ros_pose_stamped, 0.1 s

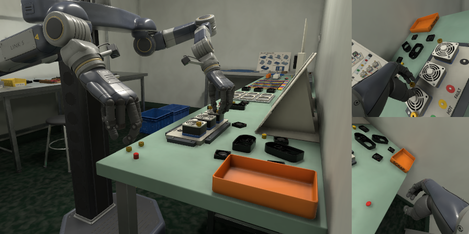R 449 -416 99, 0 0 -100, 100 -1 0, 23, tips 15 28 125, 23 66 126, 6 66 125, -10 40 66, -21 39 59. L 511 33 68, 0 0 -100, -89 46 0, 17, tips 15 -31 124, 24 -63 126, 7 -63 126, -10 -40 66, -21 -39 60. Base. Camera 775 -791 267, -45 85 -26, 88 47 0
right_pose: {position: {x: 0.4488, y: -0.4162, z: 0.0988}, orientation: {x: -0.710, y: -0.705, z: -0.001, w: 0.002}}
right_gripper: {position: 0.0231}
right_thumb: {thumb_x: 0.0148, thumb_y: 0.0277, thumb_z: 0.1245}
right_index: {index_x: 0.0233, index_y: 0.0661, index_z: 0.1257}
right_middle: {middle_x: 0.0065, middle_y: 0.0656, middle_z: 0.1252}
right_ring: {ring_x: -0.0095, ring_y: 0.0400, ring_z: 0.0662}
right_little: {little_x: -0.0215, little_y: 0.0392, little_z: 0.0595}
left_pose: {position: {x: 0.5112, y: 0.0334, z: 0.0682}, orientation: {x: 0.518, y: -0.855, z: -0.003, w: 0.000}}
left_gripper: {position: 0.0171}
left_thumb: {thumb_x: 0.0146, thumb_y: -0.0310, thumb_z: 0.1245}
left_index: {index_x: 0.0236, index_y: -0.0632, index_z: 0.1257}
left_middle: {middle_x: 0.0067, middle_y: -0.0630, middle_z: 0.1258}
left_ring: {ring_x: -0.0098, ring_y: -0.0402, ring_z: 0.0660}
left_little: {little_x: -0.0214, little_y: -0.0391, little_z: 0.0595}
base: {forward: 0.0000, left: 0.0000, turn_left: 0.000}

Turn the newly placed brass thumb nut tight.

right_pose: {position: {x: 0.4489, y: -0.4163, z: 0.0989}, orientation: {x: -0.710, y: -0.705, z: -0.001, w: 0.002}}
right_gripper: {position: 0.0228}
right_thumb: {thumb_x: 0.0144, thumb_y: 0.0278, thumb_z: 0.1245}
right_index: {index_x: 0.0233, index_y: 0.0660, index_z: 0.1257}
right_middle: {middle_x: 0.0063, middle_y: 0.0654, middle_z: 0.1252}
right_ring: {ring_x: -0.0096, ring_y: 0.0401, ring_z: 0.0662}
right_little: {little_x: -0.0213, little_y: 0.0393, little_z: 0.0594}
left_pose: {position: {x: 0.5122, y: 0.0324, z: 0.0692}, orientation: {x: 0.670, y: -0.743, z: -0.001, w: -0.001}}
left_gripper: {position: 0.0169}
left_thumb: {thumb_x: 0.0147, thumb_y: -0.0306, thumb_z: 0.1246}
left_index: {index_x: 0.0235, index_y: -0.0625, index_z: 0.1256}
left_middle: {middle_x: 0.0067, middle_y: -0.0629, middle_z: 0.1259}
left_ring: {ring_x: -0.0099, ring_y: -0.0406, ring_z: 0.0651}
left_little: {little_x: -0.0211, little_y: -0.0391, little_z: 0.0595}
base: {forward: -0.0001, left: 0.0001, turn_left: 0.000}
